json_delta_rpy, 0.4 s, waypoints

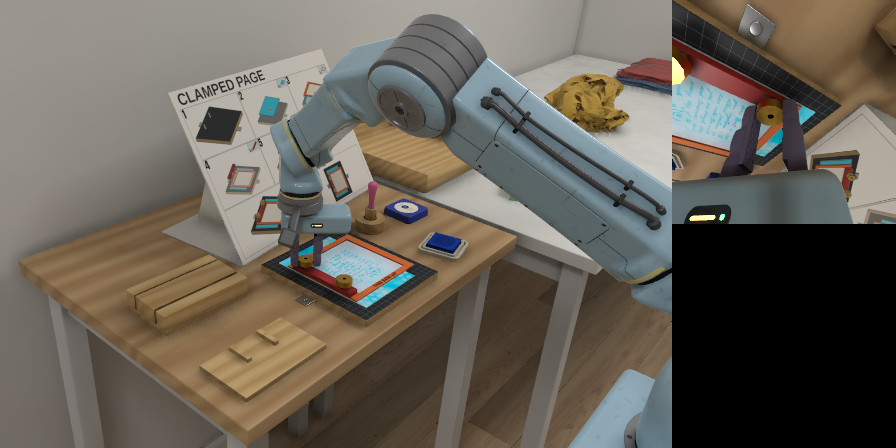R 664 6 842, 1 0 -100, 70 72 0, 23. Camera 44 682 1383, 56 -69 -46, -76 -65 5

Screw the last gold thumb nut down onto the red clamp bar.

{"arm": {"position": {"x": 2.1, "y": -8.5, "z": -2.0}, "rotation": {"roll": 0.6, "pitch": 0.3, "yaw": -54.9}, "grip": 0.00}}
